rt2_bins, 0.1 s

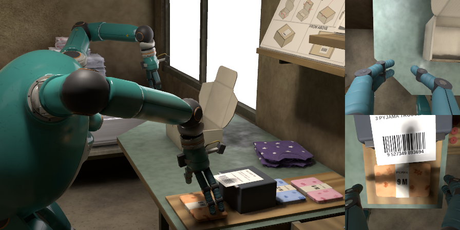R 444 -364 47, 18 5 -98, 22 -98 -1, 126, tips 0 -90 136, 12 89 137, -12 89 137. L 412 384 165, 21 3 -98, 15 -99 0, 34, tips 0 26 145, 12 -25 147, -12 -25 147. Base. Camera 212 -1410 571, 14 95 -27, 99 -15 0

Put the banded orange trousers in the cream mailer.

0 128 128 123 128 128 128 0 128 128 128 128 128 128 128 128 128 128 128 128 128 128 128 186 128 128 128 128 128 128 128 128 128 128 128 128
